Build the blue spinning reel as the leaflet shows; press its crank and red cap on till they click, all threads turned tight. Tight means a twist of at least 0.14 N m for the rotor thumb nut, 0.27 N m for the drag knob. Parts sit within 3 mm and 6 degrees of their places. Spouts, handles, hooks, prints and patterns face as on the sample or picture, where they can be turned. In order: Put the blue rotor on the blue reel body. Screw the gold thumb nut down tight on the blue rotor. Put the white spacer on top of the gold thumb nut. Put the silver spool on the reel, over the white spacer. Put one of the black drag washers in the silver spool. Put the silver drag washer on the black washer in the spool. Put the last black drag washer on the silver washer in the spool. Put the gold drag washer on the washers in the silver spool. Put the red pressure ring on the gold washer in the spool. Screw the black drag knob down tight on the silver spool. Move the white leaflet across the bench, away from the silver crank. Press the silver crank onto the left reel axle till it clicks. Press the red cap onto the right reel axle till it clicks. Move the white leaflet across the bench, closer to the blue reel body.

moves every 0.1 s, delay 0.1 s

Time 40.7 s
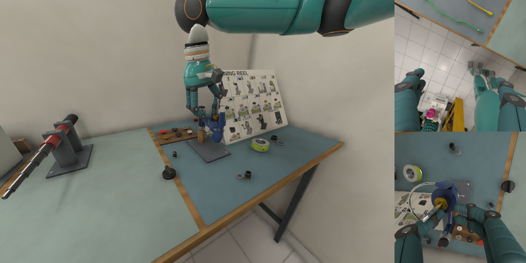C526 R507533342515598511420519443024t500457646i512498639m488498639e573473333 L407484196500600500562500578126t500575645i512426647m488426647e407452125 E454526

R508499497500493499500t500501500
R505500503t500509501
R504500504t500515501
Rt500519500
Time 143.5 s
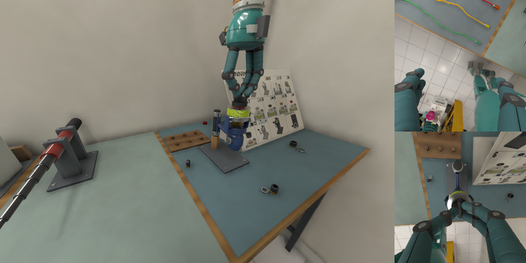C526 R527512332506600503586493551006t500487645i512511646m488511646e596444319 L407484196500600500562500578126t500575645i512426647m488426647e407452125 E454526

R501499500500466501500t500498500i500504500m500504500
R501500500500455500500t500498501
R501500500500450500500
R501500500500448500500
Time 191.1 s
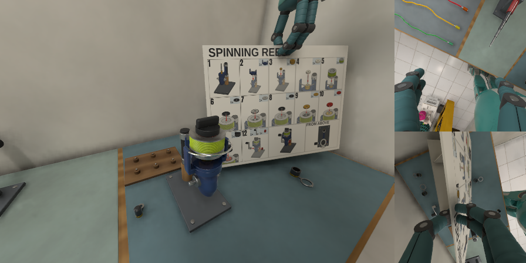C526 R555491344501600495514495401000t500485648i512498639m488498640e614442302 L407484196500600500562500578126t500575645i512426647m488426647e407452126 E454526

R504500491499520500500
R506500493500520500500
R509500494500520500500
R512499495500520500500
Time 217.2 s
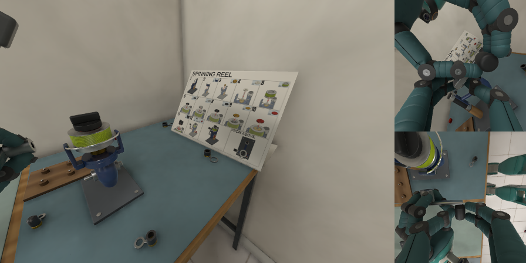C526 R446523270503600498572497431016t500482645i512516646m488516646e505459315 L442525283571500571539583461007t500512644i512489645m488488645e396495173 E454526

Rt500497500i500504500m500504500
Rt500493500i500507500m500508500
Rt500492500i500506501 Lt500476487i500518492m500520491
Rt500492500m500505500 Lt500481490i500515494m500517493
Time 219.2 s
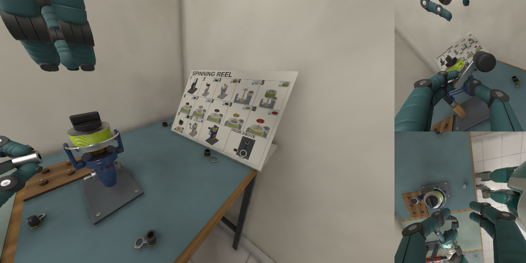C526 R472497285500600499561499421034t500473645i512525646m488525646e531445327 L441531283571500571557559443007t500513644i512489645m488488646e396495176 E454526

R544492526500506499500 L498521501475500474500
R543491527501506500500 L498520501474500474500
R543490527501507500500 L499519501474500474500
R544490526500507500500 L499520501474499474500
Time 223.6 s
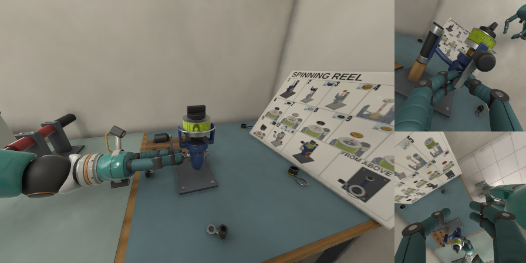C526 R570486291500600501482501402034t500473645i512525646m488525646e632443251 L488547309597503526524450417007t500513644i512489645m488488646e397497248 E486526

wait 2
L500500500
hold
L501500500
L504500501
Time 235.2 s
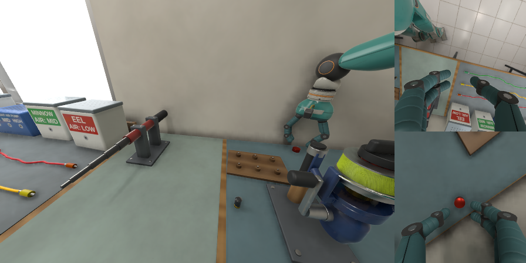C526 R592560350498600502432497573037t500472645i512527646m488527646e614475282 L406486248500600501400500500036t500527645i512475646m488474647e373438181 E486526

Re499496501
hold
hold
hold
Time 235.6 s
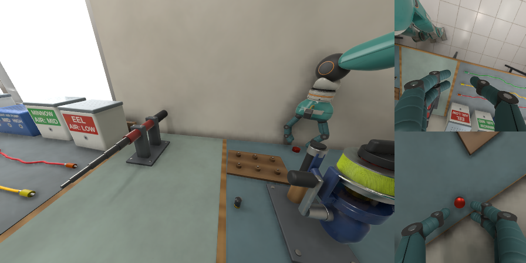C526 R592560350498600502432497573037t500472645i512527646m488527646e614474282 L406486248500600501400500500036t500527645i512475646m488474647e373438181 E486526

hold
hold
R500500499
R500501499
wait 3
R498505497
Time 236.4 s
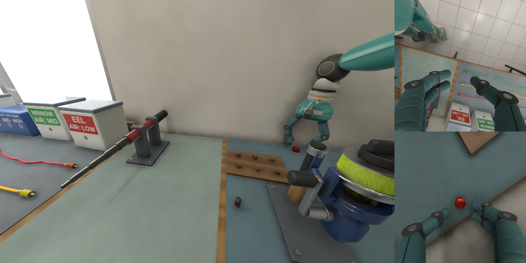C526 R593560350498600502432497573037t500472645i512527646m488527646e614474282 L406486248500600501400500500036t500527645i512475646m488474647e373438181 E486526

R496510494
R497513495
R499512499
R500507500
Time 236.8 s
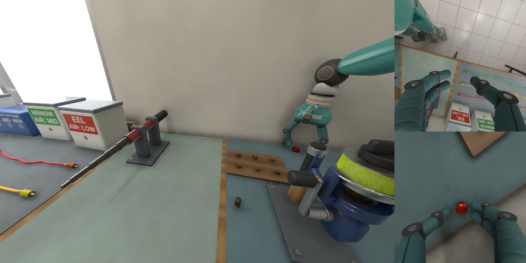C526 R591564348498600502432497573037t500472645i512527646m488527646e614476282 L406486248500600501400500500036t500527645i512475646m488474647e373438181 E486526

hold
R500500500
hold
Rt500503500i500496500m500496500
Rt500511500i500488500m500488500
hold
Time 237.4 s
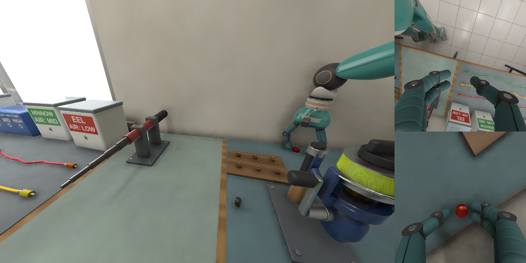C526 R591565348498600502432497573034t500474645i512525646m488525646e614477282 L406486248500600501400500500036t500527645i512475646m488474647e373438181 E486526

Rt500501500i500499500m500499500
Rt500506498i500495498m500495498
Rt500512496i500491497m500491497
Rt500516494i500488496m500488496
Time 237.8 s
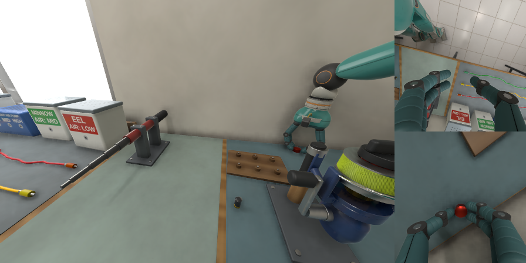C526 R591565348498600502432497573018t500482644i512517646m488517646e614477282 L406486248500600501400500500036t500527645i512475646m488474647e373438181 E486526

Rt500513495
Rm500489497
hold
Ri500490497
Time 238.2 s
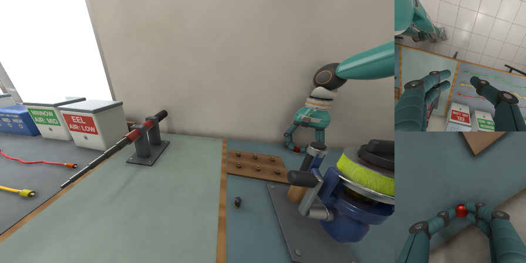C526 R591565348498600502432497573015t500484644i512516646m488516646e614477282 L406486248500600501400500500036t500527645i512475646m488474647e373438181 E486526

R500499500
R499490499500501500500
R496480496500503500500
R488471487500508500500
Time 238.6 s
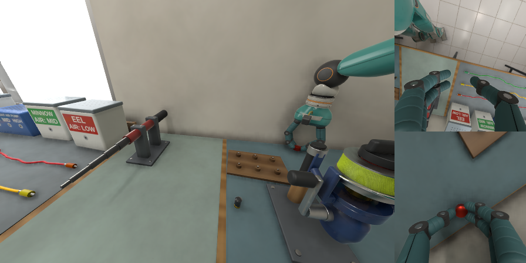C526 R591562348498600502433497574014t500484644i512515646m488515646e614476282 L406486248500600501400500500036t500527645i512475646m488474647e373438181 E486526

R480466479499513500500
R476463475499515500500
R474463473499516500500
R475462473499517500500
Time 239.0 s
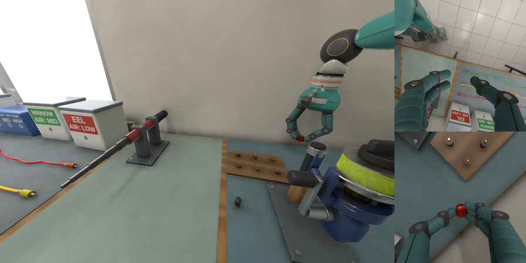C526 R582547339499600502448497586014t500484644i512515646m488515646e619467277 L406486248500600501400500500036t500527645i512475646m488474647e373438181 E486526

R475462474499517500500e504479492
R475463473498517500500e502480494
R475463473498517500500e501483495
R474463473498517500500
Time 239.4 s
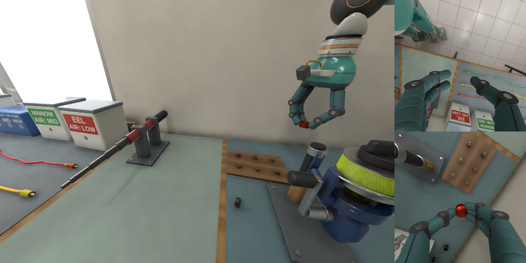C526 R571531327500600502472498596014t500484644i512515646m488515646e622457273 L406486248500600501400500500036t500527645i512475646m488474647e373438181 E486526

R474461474499517500500
R476464475499516501500
R477467476499515501500
R482473481499512500500
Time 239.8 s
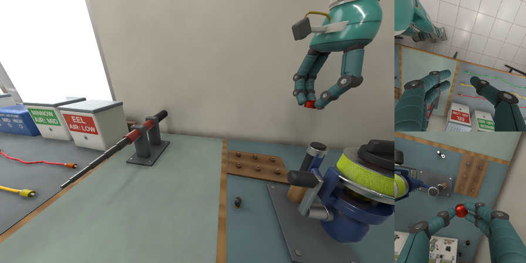C526 R560514316500600501497499600014t500484644i512515646m488515646e621451272 L406486248500600501400500500036t500527645i512475646m488474647e373438181 E486526

R487481487499509500500
R493491494
R498498498
hold
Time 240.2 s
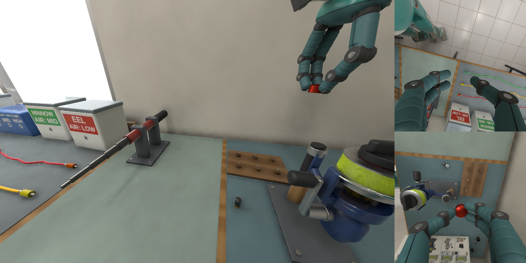C526 R555507311500600501508499600014t500484644i512515646m488515646e620448273 L406486248500600501400500500036t500527645i512475646m488474647e373438181 E486526

hold
hold
hold
R500500501
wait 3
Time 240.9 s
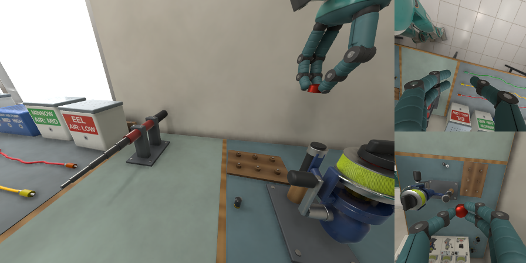C526 R555507311500600500507500600014t500484644i512515646m488515646e619448273 L406486248500600501400500500036t500527645i512475646m488474647e373438181 E486526

B496501497
B484503488
R500499499 B469507477
B456510468
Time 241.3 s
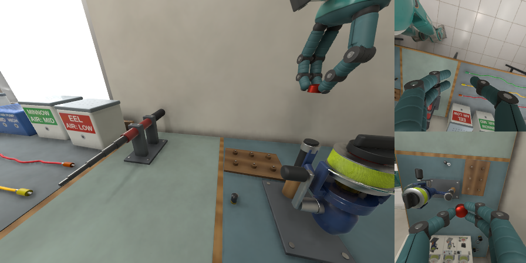C526 R555507311500600500507500600014t500484644i512515646m488515646e619448274 L406486249500600500400500500036t500527645i512475646m488474647e373438180 E486526

R500497494 B451511464
B453510466
B462508472
B476505482
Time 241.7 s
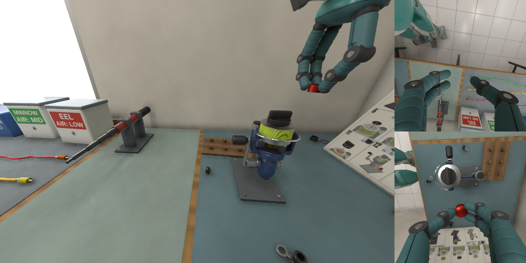C526 R555507311500600501507499600014t500484644i512515646m488515646e618449277 L406486248500600501400500500036t500527645i512475646m488474647e373438183 E486526

hold
Rt500511496m500489495
hold
hold
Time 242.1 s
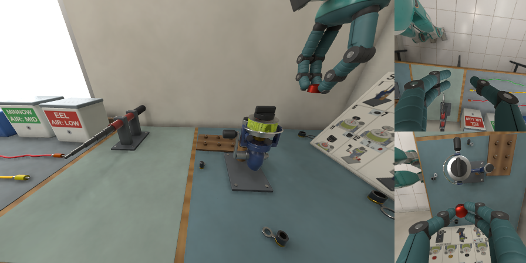C526 R555507311500600500507500600014t500484644i512515646m488515646e620448272 L406486248500600501400500500036t500527645i512475646m488474647e373438181 E486526

hold
hold
hold
hold
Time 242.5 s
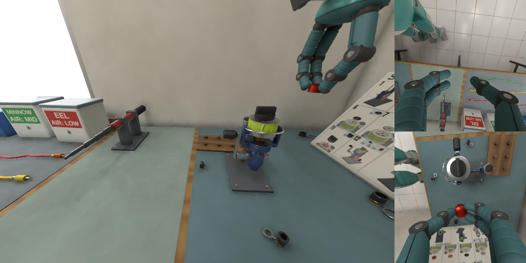C526 R555507311500600501507499600014t500483645i512515646m488515646e619448273 L406486248500600501400500500036t500527645i512475646m488474647e373438182 E486526

hold
hold
E496500
E477500
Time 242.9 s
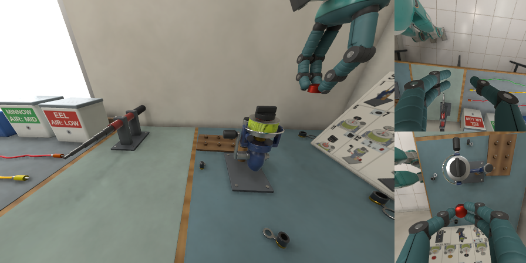C526 R555507311500600500507500600014t500483645i512515646m488515646e619448273 L406486248500600501400500500036t500527645i512475646m488474647e373438181 E486526

E446500
E416500
E401500
E405500
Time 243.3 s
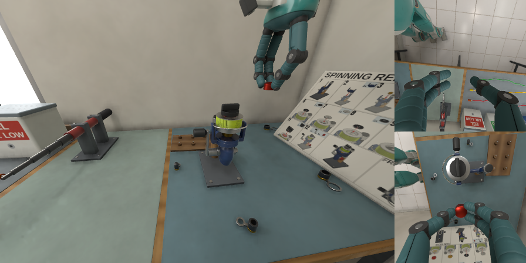C526 R532507322500600500483500599014t500483645i512515646m488515646e604448300 L403486225500600501403500475036t500527645i512475646m488474647e388438152 E472526

E429500
hold
hold
hold
